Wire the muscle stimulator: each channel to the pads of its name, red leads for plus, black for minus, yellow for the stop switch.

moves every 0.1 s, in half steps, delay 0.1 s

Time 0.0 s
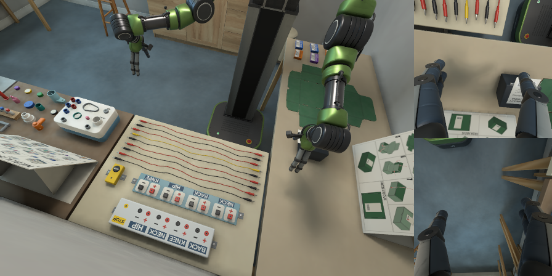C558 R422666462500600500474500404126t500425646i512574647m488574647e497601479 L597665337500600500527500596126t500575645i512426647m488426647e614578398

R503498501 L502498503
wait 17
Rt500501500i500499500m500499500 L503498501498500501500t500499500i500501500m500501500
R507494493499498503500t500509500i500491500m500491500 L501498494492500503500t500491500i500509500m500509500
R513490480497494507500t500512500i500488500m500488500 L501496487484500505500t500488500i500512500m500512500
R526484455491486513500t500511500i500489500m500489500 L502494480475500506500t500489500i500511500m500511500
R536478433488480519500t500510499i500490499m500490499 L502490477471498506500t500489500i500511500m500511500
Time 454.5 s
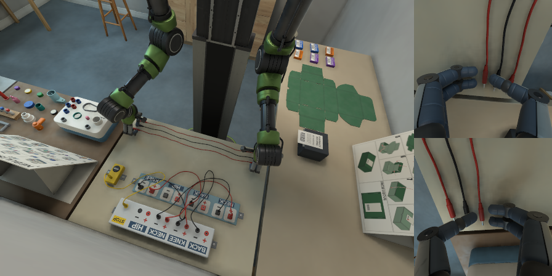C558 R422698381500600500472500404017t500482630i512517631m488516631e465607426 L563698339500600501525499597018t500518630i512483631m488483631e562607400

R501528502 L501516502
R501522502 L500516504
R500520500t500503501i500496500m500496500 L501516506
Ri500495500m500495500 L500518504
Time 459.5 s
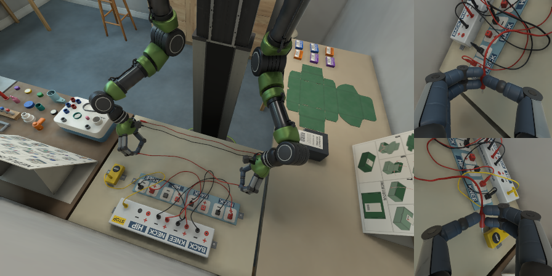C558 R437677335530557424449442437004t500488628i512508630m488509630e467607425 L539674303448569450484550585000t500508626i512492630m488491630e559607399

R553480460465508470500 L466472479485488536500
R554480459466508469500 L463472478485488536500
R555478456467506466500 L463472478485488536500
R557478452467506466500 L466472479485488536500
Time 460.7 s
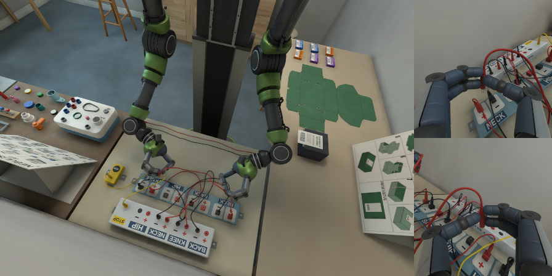C558 R466667310527492404410461478004t500488628i512508630m488509630e459608421 L522661292437516424433539563000t500508626i512492630m488491630e559606401

R562508459499526465500m500496498 L476482489496480535500
R558510457504528469500t500505498i500497498 L474486485499480536500
R549512453508530471500i500496498m500495498 L476492480501480535500
R531520455513530475500t500505497 L477504474505482530500
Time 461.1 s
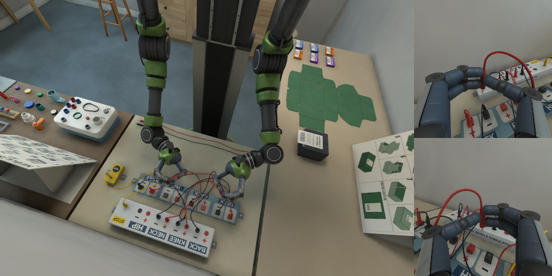C558 R475668303509486401402480494003t500489628i512508630m488509630e456608414 L518657290445502417419524554000t500508626i512492630m488491630e561606401

R516526457514528482500t500506496i500495497m500494497 L480514472506484525500
R504528469514522489500i500494497m500494497 L486522478508490516500
R501526483513514494500t500506497 L490520485506494510500
R499518494 L495514496
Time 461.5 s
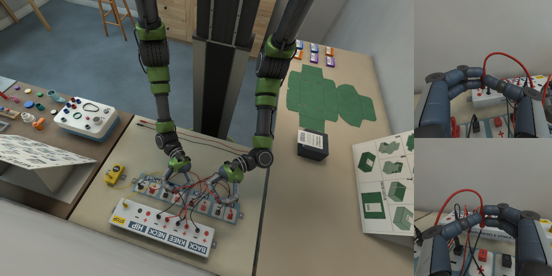C558 R479672295491493401401492509001t500490627i512508630m488508630e457608406 L515659285453497412412509546000t500508626i512492630m488491630e563607395

Rt500506497m500493497 L497506499
Rt500507496i500493496m500493496
hold
Rt500508496i500492496m500492495
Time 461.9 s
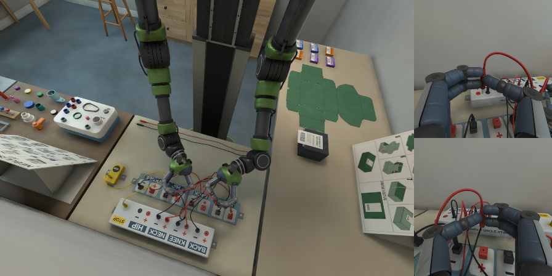C558 R479675294488497401401493512001t500490627i512508630m488508631e457608405 L514661284454498411411506546000t500508626i512492630m488491630e563608393

R501500502 L501500502
R501508502t500504498i500495497m500495497e500510500 L501510502e501510502
R501524502e500528500 L501524502e501526502
R499542503e500544500 L499542503e501542502
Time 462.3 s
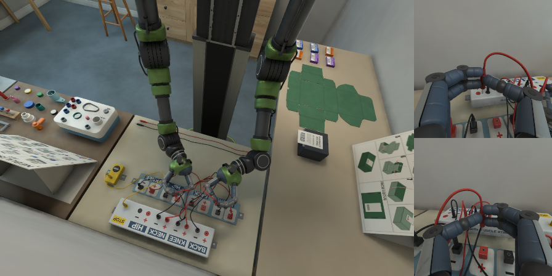C558 R479675294489497401401493512000t500490627i512508631m488508631e457608404 L514661284454498411411506546000t500508626i512492630m488491630e563608393

R499548503t500505498i500494497m500494497e499552503 L499546503e499552503
R499542503e499546503 L499542503e499546503
Rt500507497i500493496m500493496e499528503 Le499528503
hold
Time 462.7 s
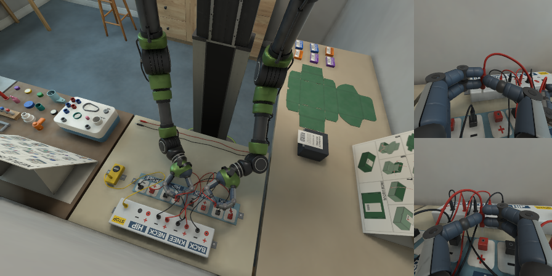C558 R479682294489497401401493512000t500490627i512507631m488508631e457616404 L514668284454498411411506546000t500508626i512492630m488491630e563615393

R501500502t500508496i500492495m500492495
hold
R501500502t500509495m500491495 L501500502
hold
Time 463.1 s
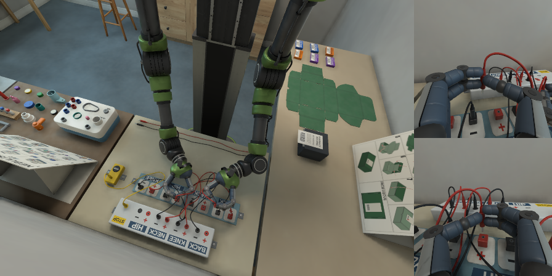C558 R479684294489497401401493512000t500490628i512507631m488508631e457617405 L514670284454498411411506546000t500508626i512492630m488491630e563617393

R499500503t500510494i500491494m500490494
R499502510
R499506517499500498500t500511493i500490493m500489493
R499510513
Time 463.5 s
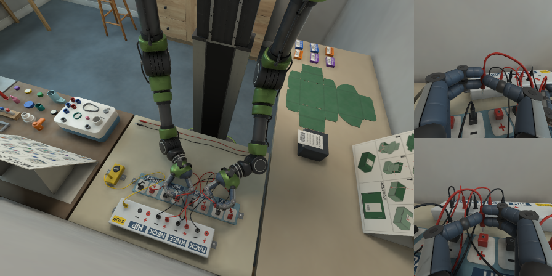C558 R479684295489497401401493512000t500491628i512508631m488508631e457617405 L514670284454498411411506546000t500508626i512492630m488491630e563617393

R499510503
R500510493t500512492i500488493m500488493
R499510491
R500510496t500513491i500488492m500487492
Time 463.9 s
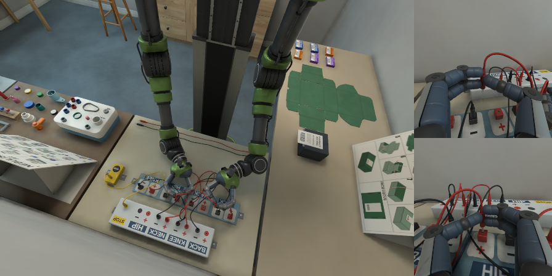C558 R479686296489496401401494512000t500491628i512508631m488508631e458617402 L514670284454498411411506546000t500508626i512492630m488491630e563617393

R499508503
R500508507t500514490i500487490m500486491
R501510509
hold
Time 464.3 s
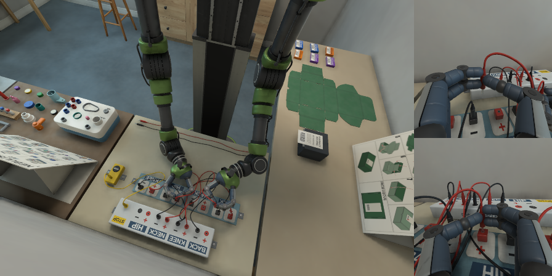C558 R479687295489496401401494512000t500491627i512507632m488508631e458616399 L515670284454498411411506546000t500508626i512492630m488491630e563617393

Rt500515489i500486490m500485490
hold
R499506506t500516488i500485490
hold
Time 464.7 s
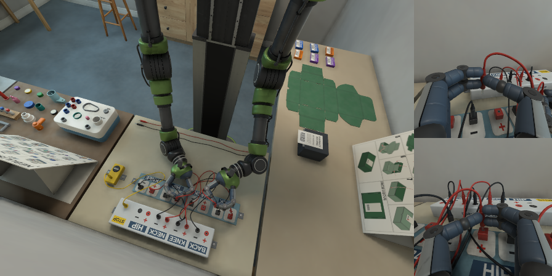C558 R479687295489496401401494512000t500490628i512507631m488508631e459616398 L515670284454498411411506546000t500508626i512492630m488491630e563617393

Rt500517487m500484489
hold
Rt500518486i500484489m500483488
hold
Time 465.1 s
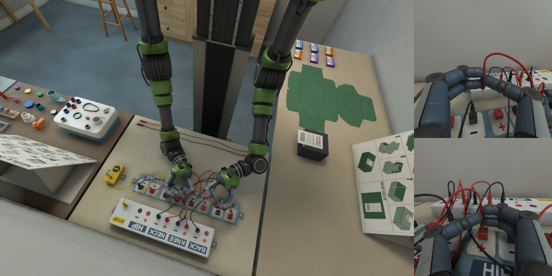C558 R479688295489496401401494512000t500491628i512507631m488508631e459616398 L515670284454498411411506546000t500508626i512492630m488491630e563617393

hold
Rt500519485i500483488m500482487
hold
hold
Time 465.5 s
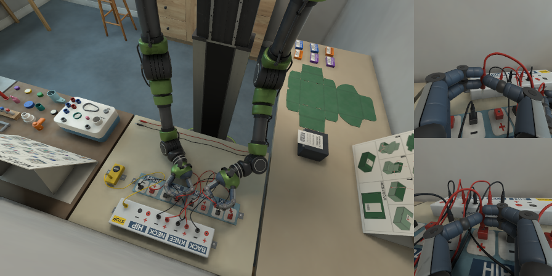C558 R479688295489496401401494512000t500491628i512507631m488508631e459616398 L515670284454498411411506546000t500508626i512492630m488491630e563617393

hold
hold
hold
hold
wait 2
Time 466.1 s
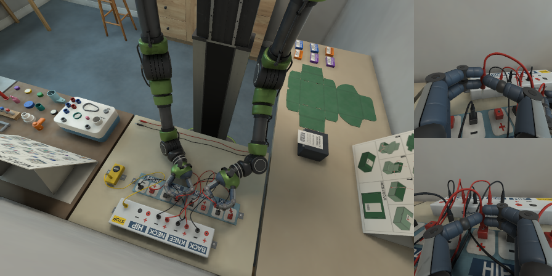C558 R479688295489496401401494512000t500491628i512507631m488508631e459616398 L515670284454498411411506546000t500508626i512492630m488491630e563617393

hold
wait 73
R499502506
hold
R500502507498500501500
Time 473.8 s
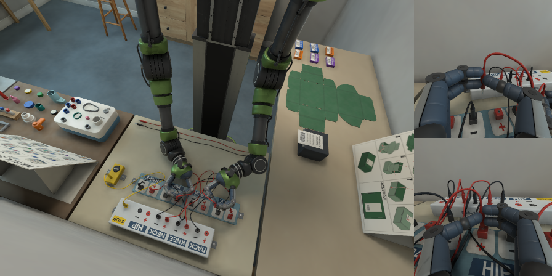C558 R479688296489496401401494512000t500491628i512507631m488508631e459616398 L515670284454498411411506546000t500508626i512492630m488491630e563617393

R500502507
hold
hold
R500502504
R503500501503500501500t500513490i500489492m500488491
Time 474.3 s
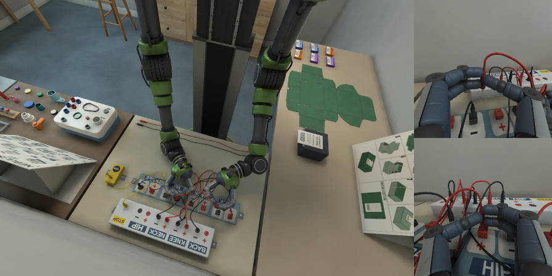C558 R479688296489495401401494512000t500491628i512507631m488508631e459616397 L515670284454498411411506546000t500508626i512492630m488491630e563617393

R502500499510500501500t500502498i500500497m500500497
R501500497517500501500t500493501i500508499m500508499
R501500497523502500500t500491503i500509500m500509500
R501498497523502500500t500489504i500509501m500509501
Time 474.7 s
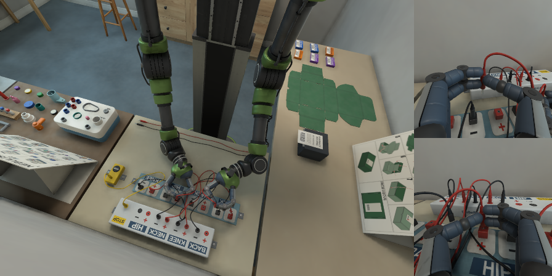C558 R479688295489500401401493511002t500490627i512509630m488510630e458617402 L514670284454498411411506546000t500508626i512492630m488491630e563617393

R501498497523502500500t500495502i500505501m500504501
R502498499522500501500t500499500i500501500m500501500
R500498500516500499500
hold
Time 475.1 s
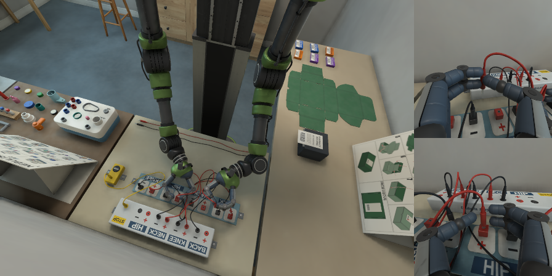C558 R479689295488512402401492511019t500481630i512517631m488517631e456617410 L514670284454498411411506546000t500508626i512492630m488491630e563617393

hold
hold
hold
R499498498
R498496497t500504500i500496500m500496500
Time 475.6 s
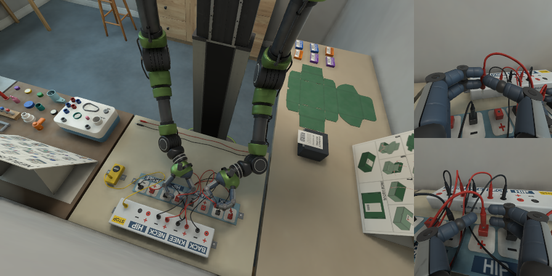C558 R479689295488517402401491511018t500482629i512517630m488517631e456617412 L514670284454498411411506546000t500508626i512492630m488491630e563617393

Rt500505500i500495500m500495500
Rt500505500m500495500
Rt500505500i500495500m500495500
Rt500505500i500495500m500495500
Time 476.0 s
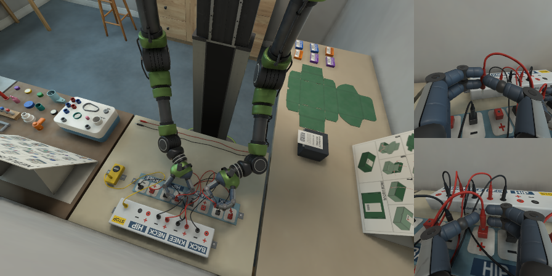C558 R479688294488517402401491511009t500487630i512512630m488512631e456617411 L514670284454498411411506546000t500508626i512492630m488491630e563617393

Rt500501500i500495500m500495500
Rt500503498i500498499m500497499
Rt500508495i500495497m500494496
Rt500512492i500492495m500491494
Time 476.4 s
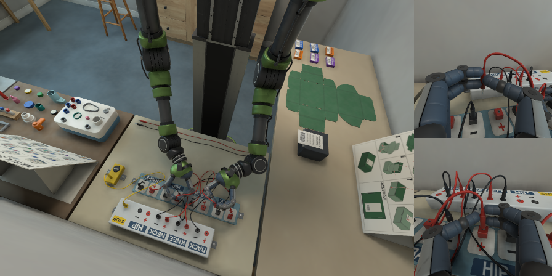C558 R479688294488517402401491511005t500488630i512510631m488510632e456617411 L514670284454498411411506546000t500508626i512492630m488491630e563617393

Rt500512492
R501496502
R499486503
R499474503t500511494
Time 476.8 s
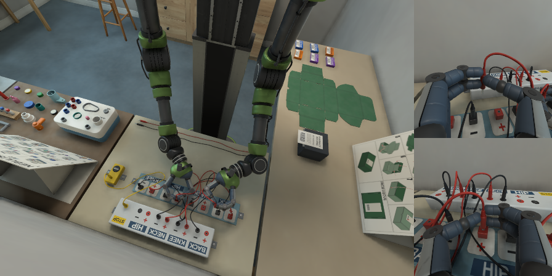C558 R479688294488517402401491511003t500489628i512509630m488510631e456617411 L514670284454498411411506546000t500508626i512492630m488491630e563617393

R501464502497500499500
R499464503496500500500
R497452499490500499500
R491440496487502499500
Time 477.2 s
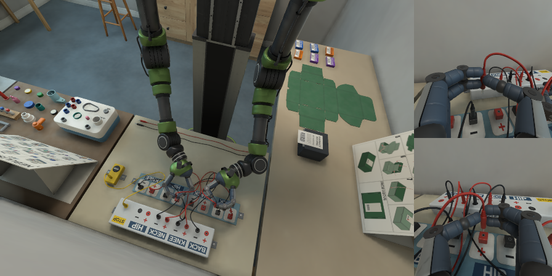C558 R479683294488516402401492511003t500490629i512509630m488510631e455617415 L514670284454498411411506546000t500508626i512492630m488491630e563617393

R475436490486502497500
R459440481487504499500
R443456472490506499500
R430470468494508501500
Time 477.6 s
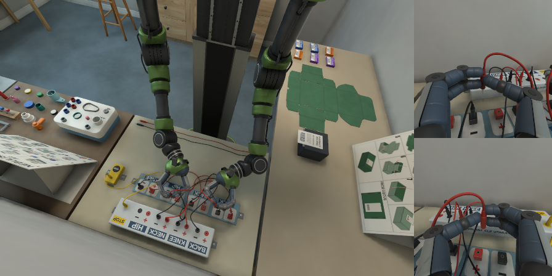C558 R474672291486509401401494513003t500490629i512509630m488510631e455617419 L514670284454498411411506546000t500508626i512492630m488491630e563617393

R422484466498510501500
R419494468501510502500
R425508467506510501500
R438520468507508500500
